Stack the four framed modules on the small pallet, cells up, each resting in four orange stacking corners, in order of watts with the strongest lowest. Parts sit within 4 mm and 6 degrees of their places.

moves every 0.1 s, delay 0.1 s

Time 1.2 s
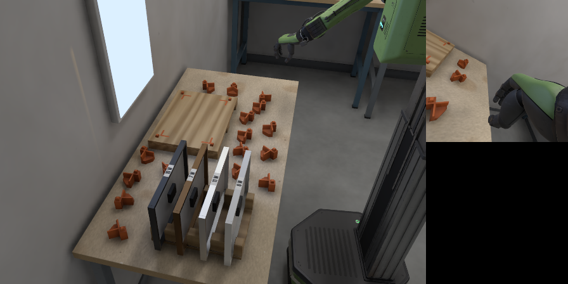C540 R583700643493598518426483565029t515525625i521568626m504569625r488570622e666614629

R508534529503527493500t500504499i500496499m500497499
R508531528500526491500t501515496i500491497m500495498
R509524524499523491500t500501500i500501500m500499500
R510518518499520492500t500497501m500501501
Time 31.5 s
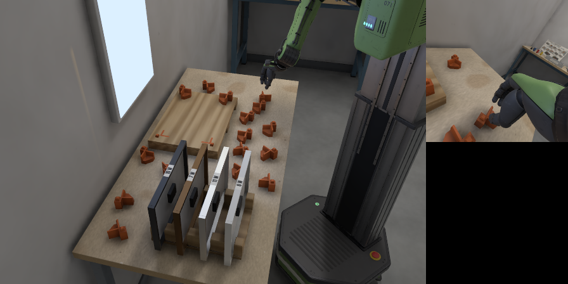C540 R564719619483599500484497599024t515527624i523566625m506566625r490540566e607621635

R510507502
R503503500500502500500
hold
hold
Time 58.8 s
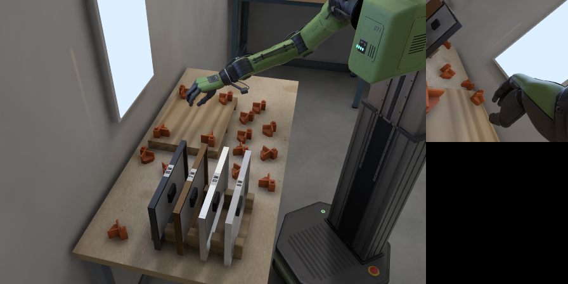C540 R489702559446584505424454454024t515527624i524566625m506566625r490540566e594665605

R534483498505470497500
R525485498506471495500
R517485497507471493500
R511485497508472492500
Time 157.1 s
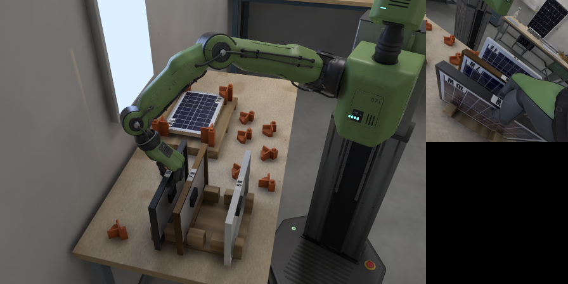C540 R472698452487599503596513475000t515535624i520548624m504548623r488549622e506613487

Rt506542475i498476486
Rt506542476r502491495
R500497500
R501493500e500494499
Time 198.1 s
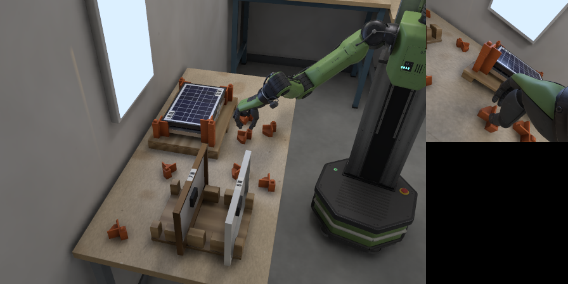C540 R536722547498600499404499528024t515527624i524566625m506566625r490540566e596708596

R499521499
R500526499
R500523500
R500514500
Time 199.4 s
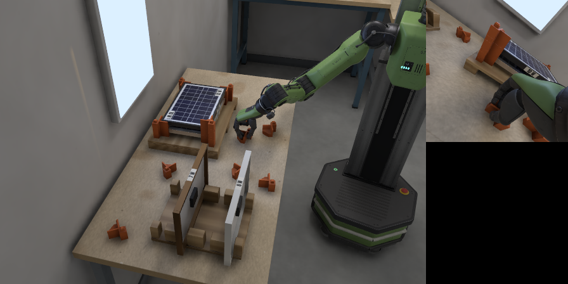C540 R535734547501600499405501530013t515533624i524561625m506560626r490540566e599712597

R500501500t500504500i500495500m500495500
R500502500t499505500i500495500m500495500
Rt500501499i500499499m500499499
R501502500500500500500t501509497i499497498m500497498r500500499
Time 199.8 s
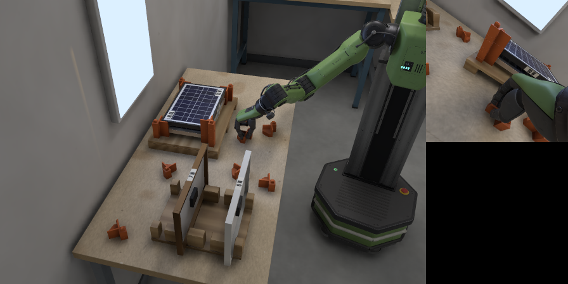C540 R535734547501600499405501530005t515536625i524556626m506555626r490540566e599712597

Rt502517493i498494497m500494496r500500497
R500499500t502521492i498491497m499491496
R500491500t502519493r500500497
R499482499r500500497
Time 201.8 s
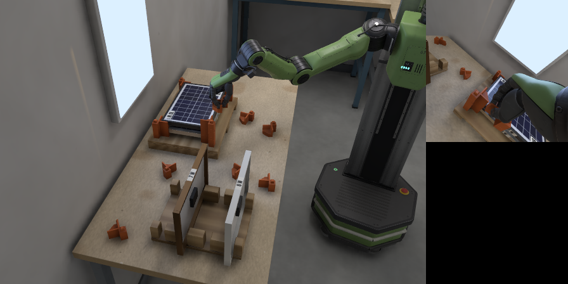C540 R511693542500600497400500506002t516538624i524555625m506554625r490543556e587682582

B468501476
R501496506 B456501466
B451502462
B452502463
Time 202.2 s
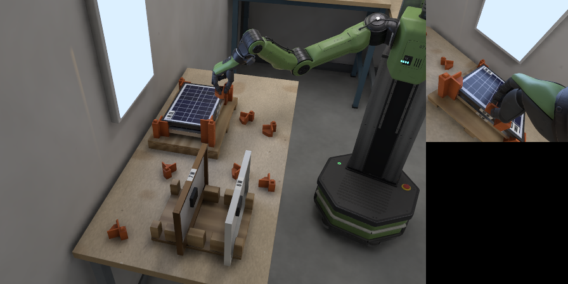C540 R513693566500600497401500513002t516538624i524555625m506554625r490543556e591682600

B460501470
B473501482
R500501496
hold
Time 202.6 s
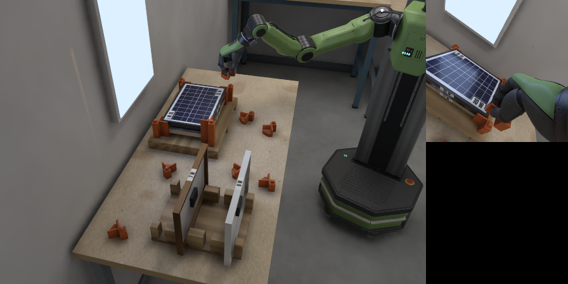C540 R520692601499600497403500522002t516538624i524555625m506554625r490543556e600682626

hold
hold
hold
hold
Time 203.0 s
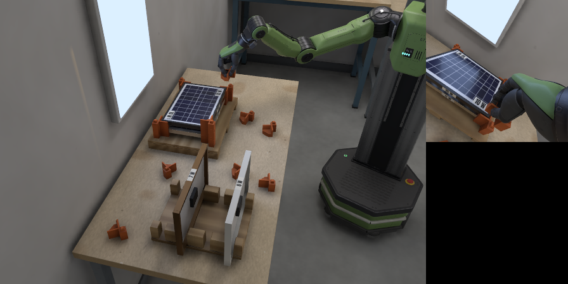C540 R520693599499600497402500522002t516538624i524555625m506554625r490543556e600682626

hold
hold
hold
R500500500
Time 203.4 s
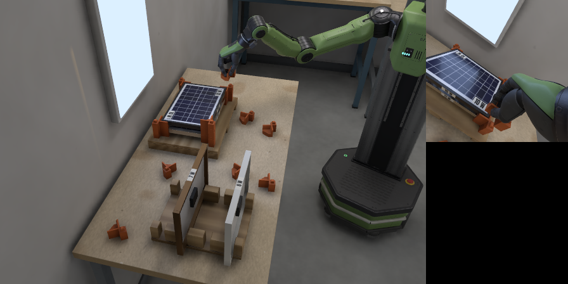C540 R520693599499600497402500522002t516538624i524555625m506554625r490543556e600682626

R498505500501499502500
R495510501502499503500
R496508501501499502500
R498504501
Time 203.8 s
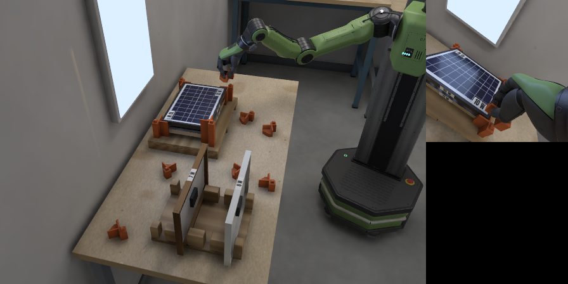C540 R519695599497600498402498521002t516538624i524555625m506554625r490543556e601683627

hold
hold
hold
R500508500
R499515500501500500500
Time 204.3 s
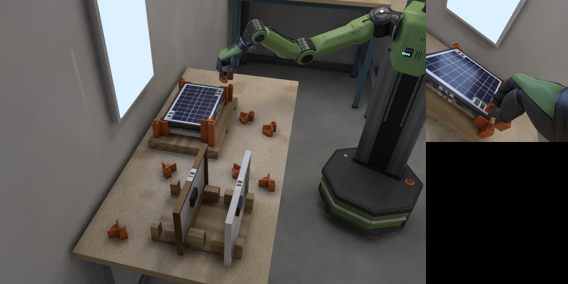C540 R518696599497600499402497521002t516538624i524555625m506554625r490543556e601684627

R500516499501500500500
R500512499
R500509500
R501507501500501500500
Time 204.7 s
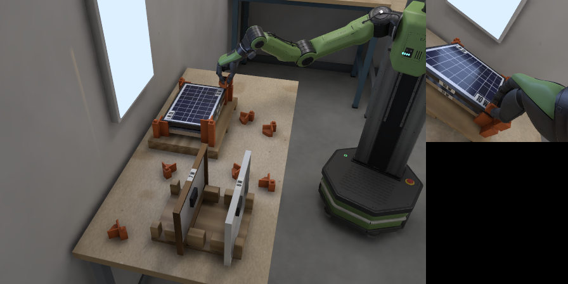C540 R518702599497600500402497521002t516538624i524555625m506554625r490543556e602687628

R502507501
R501506500501500500500
R501503500
hold
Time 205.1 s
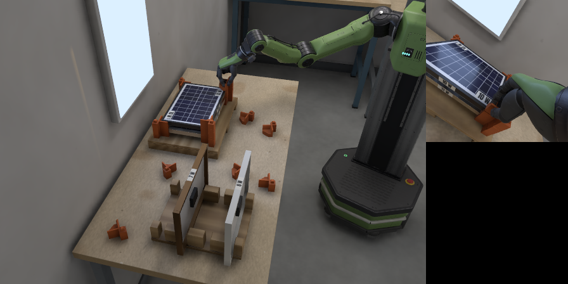C540 R518706599497600501402497521002t516537624i524555625m506554625r490543556e602689628

R500501500
hold
Rt502516494i498493497m499493497
Rt501507498i499497499m500497499
R500500500t500499500i500501500m500501500
Rt500498500i500502500m500502500
R500499500t500497500i500503500m500503500
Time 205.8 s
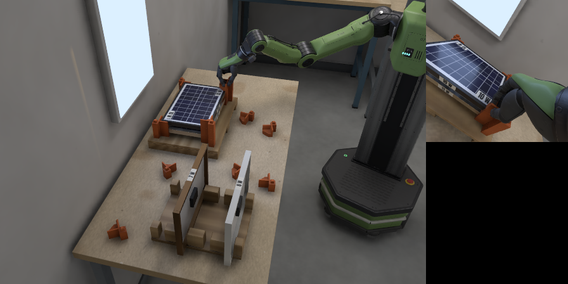C540 R518706600497600501402497521004t516536624i524556625m506555625r490543556e602689628

R500492500t500496500i500504500m500504500
R500483499499499500500t500492500i500508500m500510500r500499504
R508479494t500494500i500507500r500497506
R519481488499499500500i500505500r500497507
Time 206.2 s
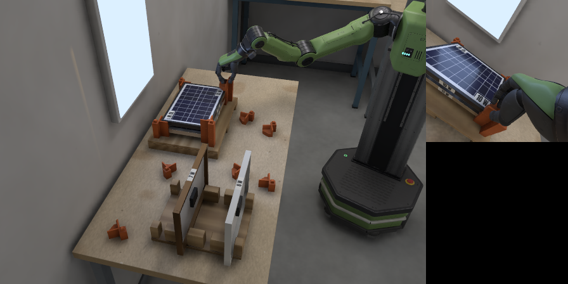C540 R519701599497600500402497521017t516530624i524562625m506563625r490542558e602687628

R533495487501500499500r500499506
R544513490503501499500i500501500
R545528498504503498500
R540537507505504497500r500500501
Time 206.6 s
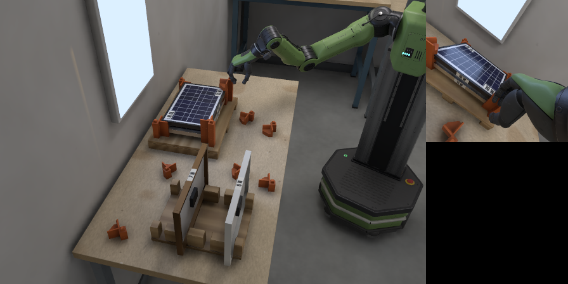C540 R534702595497600502402497521023t516528624i524566625m506566625r490540565e605694629

R531538509505503497500r500500501
R524535508505502497500
R516528505503501497500
R510521502502501498500
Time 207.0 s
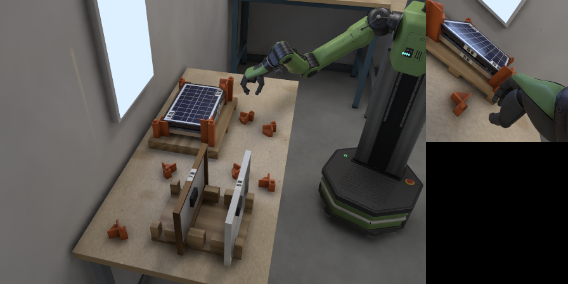C540 R546716598500600509403498525023t515528624i524566625m506566625r490540566e611706636

R505512501
R502504500501500499500
hold
hold
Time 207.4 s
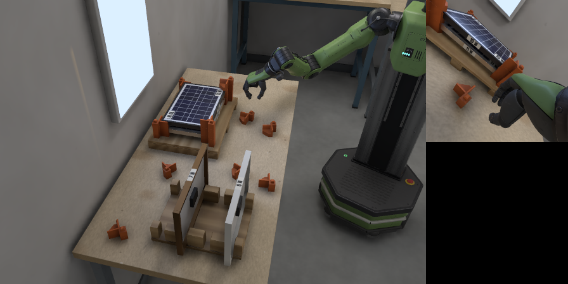C540 R549721599503599511403500525023t515528624i524566625m506566625r490540566e613709638

R500500500
hold
B500500503
B499500515
B498500533
R501500498 B497500549
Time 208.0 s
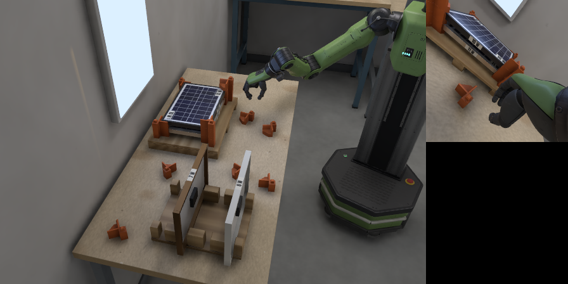C540 R549722598503599511403500525023t515528624i524566625m506566625r490540566e613709636

R501500498500500500500 B496500558
B495500560
R500499500 B496500555
B497500542
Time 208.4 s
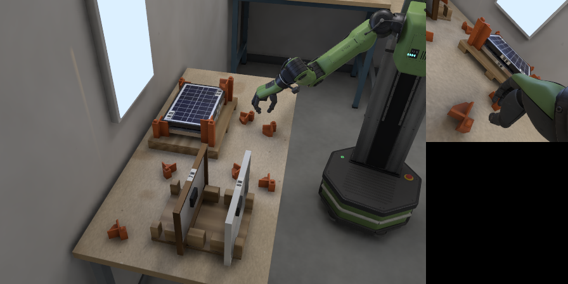C540 R558722569501599511400500508023t515528624i524566625m506566625r490540566e614709619

R500500500 B498500523
hold
R499500502
hold
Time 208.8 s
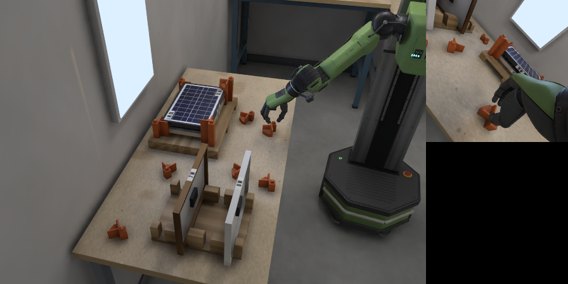C540 R564722556500599511400500499023t516528624i524566625m506566625r490540566e616709611

hold
hold
R499511502500500500500 B500500500
R498521503
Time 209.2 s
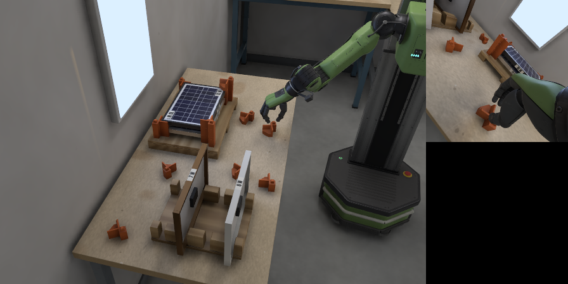C540 R563722557500599511400500500023t516528624i524566625m506566625r490540566e616709611

R498526502500500500500
R499523501
R500515501
R500506500
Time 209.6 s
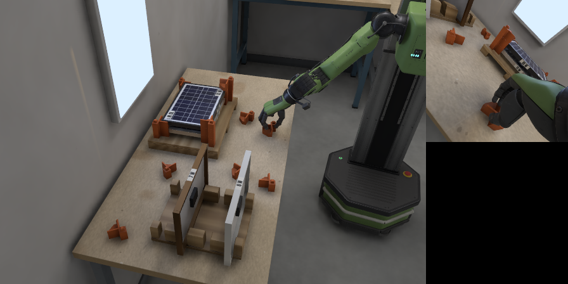C540 R563732558500599511400500500023t516528624i524566625m506566625r490540566e618712614

hold
hold
hold
R500499501499505499500t499504500i500496500m500495500
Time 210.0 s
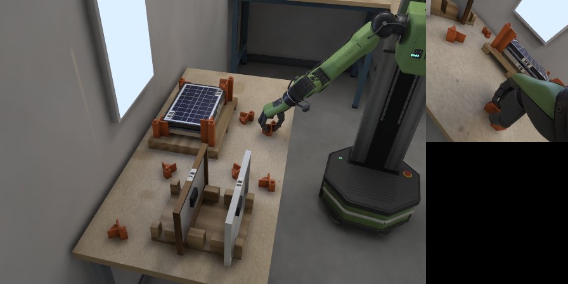C540 R563733558500599511400500500023t516528624i524566625m506566625r490540566e618713615

R498499501497509498500
R498500501498507498500t500504500i500496500m500495500
Rt500504500i500496500m500495500
R500501500500500500500i500496500m500495500
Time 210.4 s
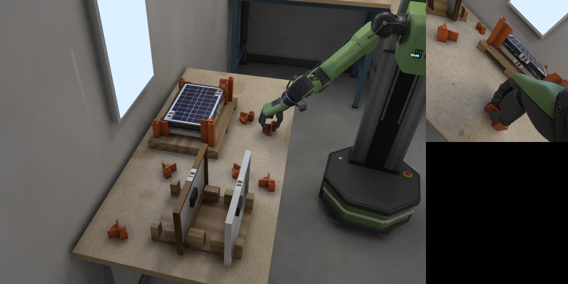C540 R562733558503600509400502509015t515531624i524562625m506562625r490540566e618712613

Rt500504500i500496500m500495500
R501501500t500504500i500495500m500495500
R500501500t500504500i500496500m500495500
R500502500t500500501i500495500m500499500
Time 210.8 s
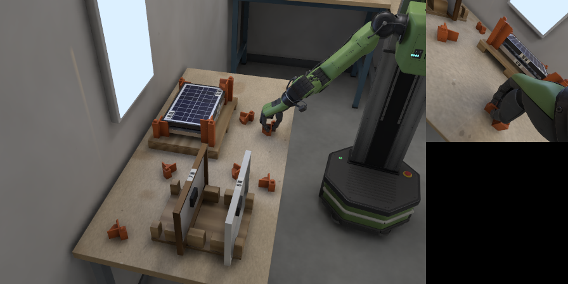C540 R562734558503600509400502509006t515536624i524557625m506556626r490540566e618712613

Rt500505498i499499499m500498498
R501501500t501513495i498496498m500495497r500500498
R500498500t502521492i498493497m499492496r500500497
R500490500i498492497m499491496
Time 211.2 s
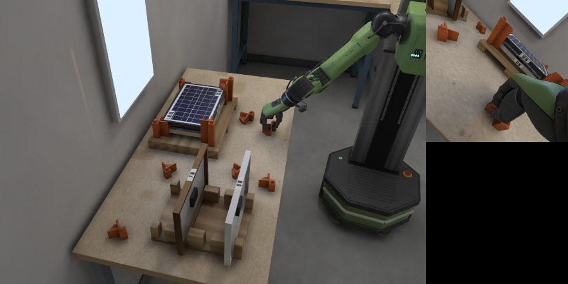C540 R562734558503600509400502509003t515537624i523555625m506554625r490540565e618712613

R499482500500499501500i498491497r500500497
R495479498500494505500m500490495r500500497
R489482496500488509500
R482486497501483514500i499491496r500500497
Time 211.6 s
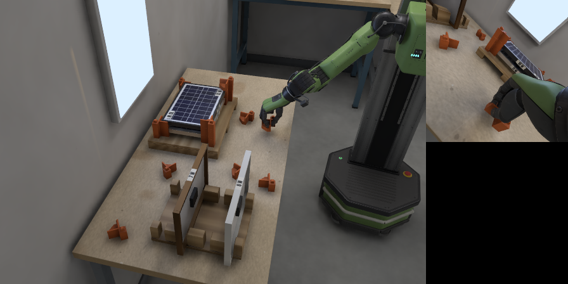C540 R560727557497600509400497502002t515538624i523555625m506554625r490540561e616710613

R478488499502480518500
R477487503502479521500
R476485506502480523500r500501498
R476482510502481523500
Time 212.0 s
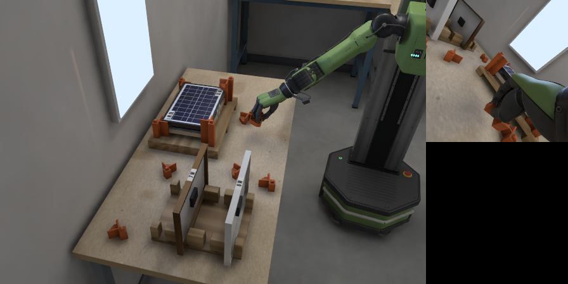C540 R549721558467594507409470473002t515538624i524555625m507554625r490540558e614710624

R475479512502481523500
R476478512502480521500r500501499
R476479511502480518500
R479483508503480513500
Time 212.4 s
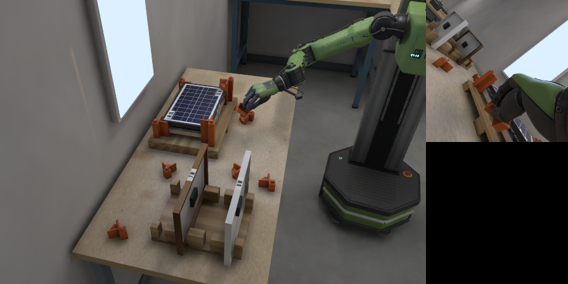C540 R539712562440580498431447450002t515538624i524555625m507554625r490542557e607699646

R481487504503481509500
R484491502504482504500
R485494502505482502500
R486495502506482500500
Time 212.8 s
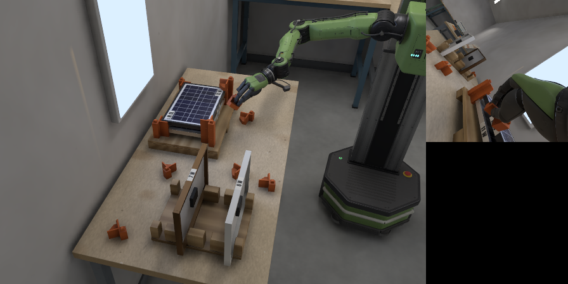C540 R529706564432571481460442429002t515538624i524555625m507554625r490542556e602675657

R486496504508481497500
R489496505509481495500
R493495506510481494500
R496494508511482493500
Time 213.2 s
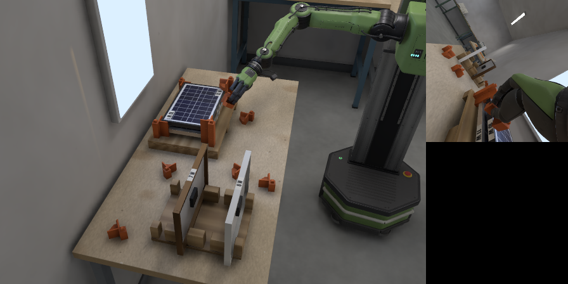C540 R524704566442577472480453414002t515538624i524555625m507554625r490542556e599656655

R499493511512482492500
R502491513512483491500
R506489514513484491500
R509487515514484490500
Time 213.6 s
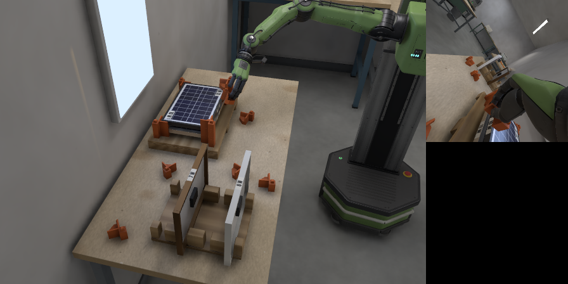C540 R524701571460588473500471404002t515538624i524555625m507554625r490542556e598644647

R513485517514484490500
R515484519513485490500
R517483520512486490500
R517484519511487490500
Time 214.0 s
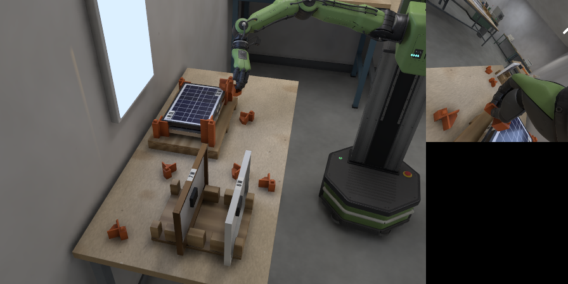C540 R530695579479596484520489403002t515538624i524555625m507554625r490542556e598638637

R516486517510489492500
R513490513507492494500
R510494510505494495500i499493497r500501499
R506497506
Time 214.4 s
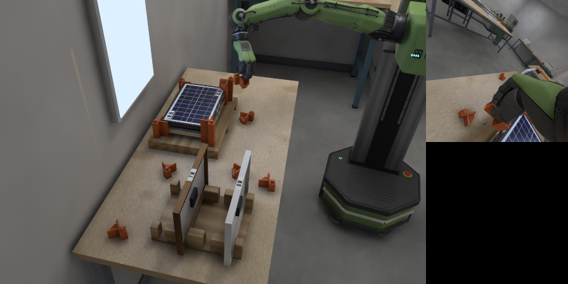C540 R537690586491599494534498406002t515538624i524555625m507554625r490542556e598637630

R503499502501499499500
hold
hold
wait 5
B502500499
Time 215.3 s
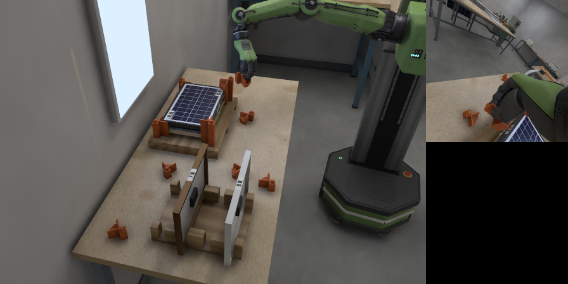C540 R538689587493600496535499406002t515538624i524555625m507554625r490543555e598637630

B508500494
B517500487
B526499479
B534499472
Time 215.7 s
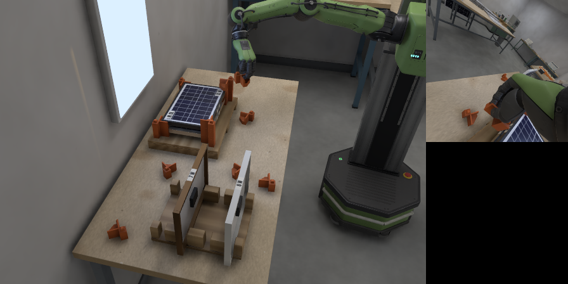C540 R536689587493600496534499406002t515538624i524555625m507554625r490543555e596637628

Rt503519493m498490495 B542499467
R500500500 B549498463
B555498457
B559497455
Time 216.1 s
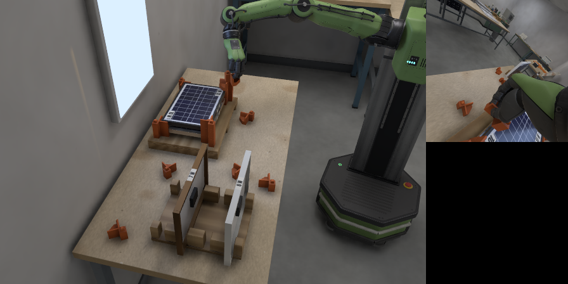C540 R525689589492600497525499403002t515538624i524556625m505554625r490543555e589637625

B564497452
R500500501 B567497451
B568497450
B569496448
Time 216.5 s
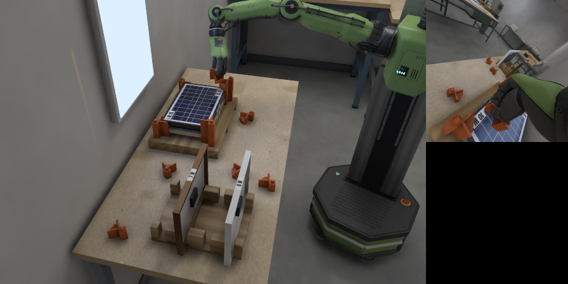C540 R509689594492600498510499401002t515538624i524556625m505554625r490543555e578638620

B568496449
B566497452
B564497455
B560497456
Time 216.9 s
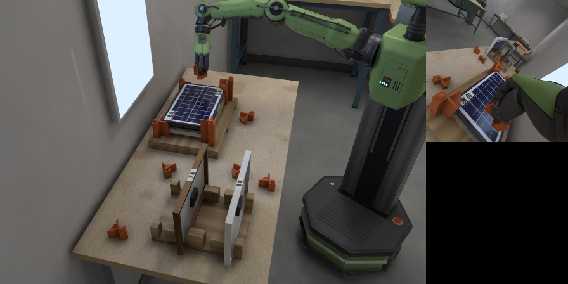C540 R493689602492600499494499400002t515538624i524556625m505554625r490543555e564638617

B554498460
B547498466
R501499500 B540498470
B533499476
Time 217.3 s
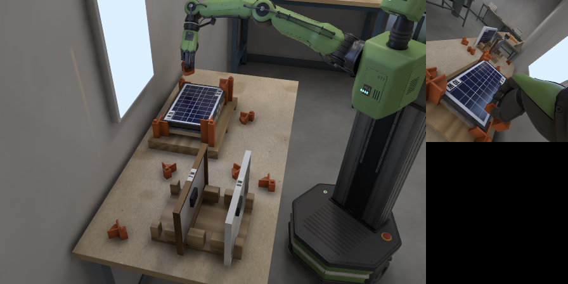C540 R480690610492600500482499402002t515538624i524556625m505554625r490543555e553638615

B525499483
R501499498t502518492 B516499489
B507499495
hold
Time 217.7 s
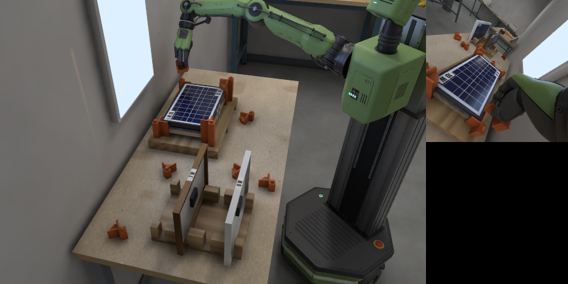C540 R474690614492600501476499403002t515538624i524556625m505554625r490543555e548637615

hold
hold
hold
R504511504498496503500 B500500500
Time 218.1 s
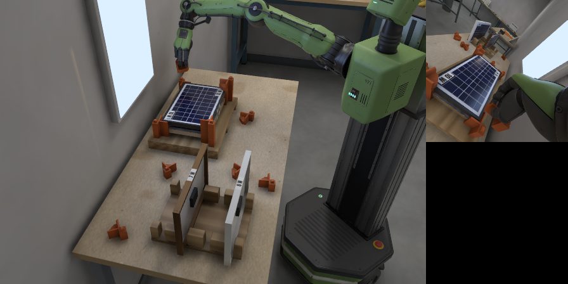C540 R474689614492600501476499403002t515538623i524556625m505554625r490543555e548637615

R509520507496494505500
R507516506496496504500
R503506502
R501501499t501518493i498492497
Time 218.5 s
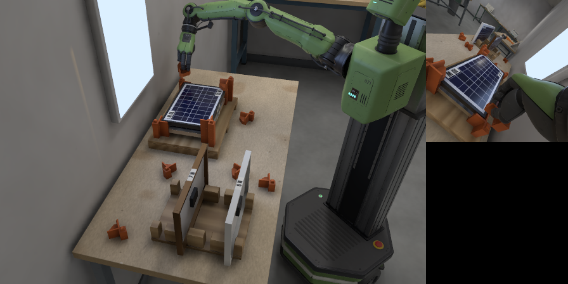C540 R476695616487599496482493402002t515538623i524556625m505554625r490543555e550640619

hold
hold
hold
hold
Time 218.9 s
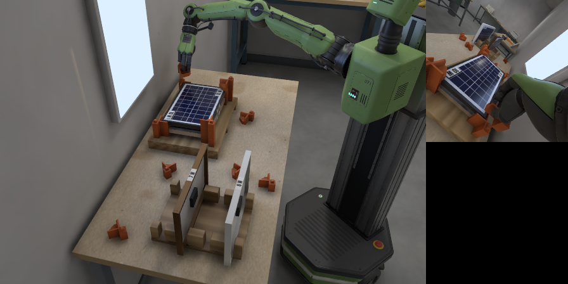C540 R477696615487599495482493402002t515538624i524556625m505554625r490543555e550640619

R501507499
R502515498499500501500
R502516498
R500513499500500501500
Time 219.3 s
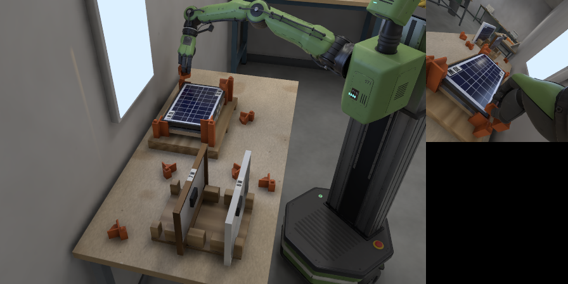C540 R477698615487599495482493402002t515538624i524556625m505554625r490543555e551641620

R500510500501500501500
R500507500
R500506500501500501500
R500506501
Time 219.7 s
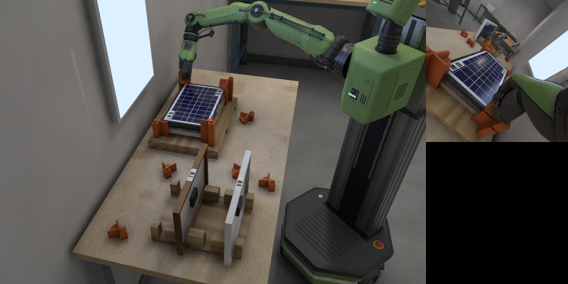C540 R477703615485599495482493402002t515538624i524556625m505554625r490543555e551642621

R500504501
hold
hold
hold
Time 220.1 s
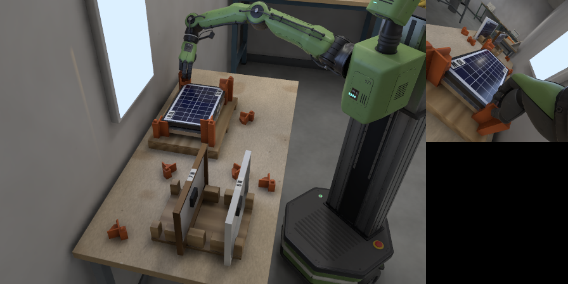C540 R477705615484599496483493402002t515538623i524555625m505554625r490543555e551643621

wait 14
Rt501517494i498492497
Rt500508498i499496499m500495498
R500500500t501500500i500501500m500501500
R500499500t500499500i500502500m500502500
R500497500t500498500i500503500m500503500
R500489500499500499500t500497500i500504500m500503500
R500479499498500499500t500492500i500508500m500509500r500499503
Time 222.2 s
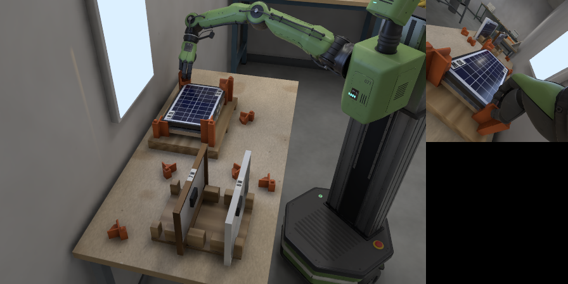C540 R477705615485599496483493402006t514536624i524558625m505557625r490543555e551643621

R503467493496501496500r500499505
R508458487493502492500m501506500r500499505
R515451482489503487500r500499506
R522448479486503484500t501499500r500499505
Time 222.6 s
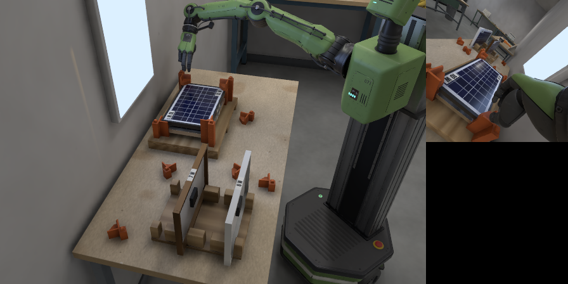C540 R478691612491599490481488403022t514528624i524565625m505565625r490542560e551639620

R527446480486502482500i500501500r500499504
R531447482487501481500
R532447485488500481500r500499501
R533447487489500482500
